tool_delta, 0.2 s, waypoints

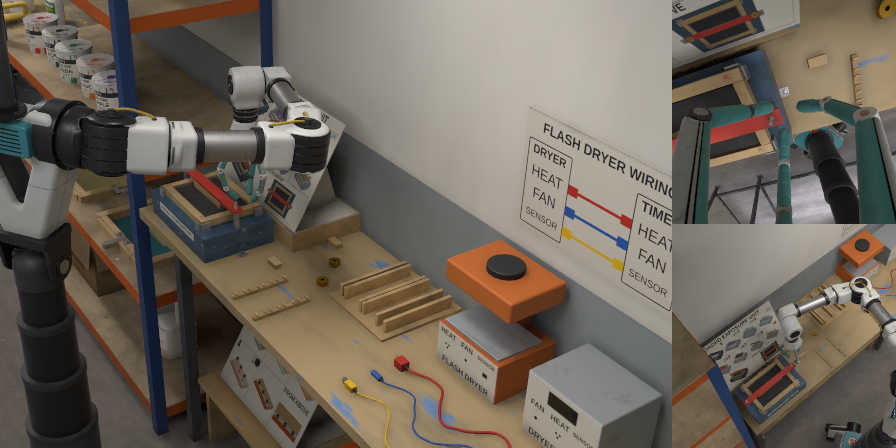R -205 1164 2131, -2 100 -3, -24 -3 -97, 34, tips 0 -22 199, 21 12 199, -21 12 199. Base. Camera 1331, 1 50 86, 100 -1 0

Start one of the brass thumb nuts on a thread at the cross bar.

R568516516501501462503t500497501i501500500m499501501 B500500500
